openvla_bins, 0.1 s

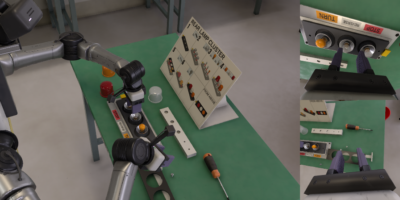R 42 172 1132, 56 20 80, 61 56 -56, 36. L -65 25 1487, 1 74 67, -42 -60 67, 40. Base. Camera 1979, 1 -71 -70

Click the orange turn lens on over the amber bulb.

128 128 128 128 128 128 99 122 118 135 119 115 112 117 128 128 128
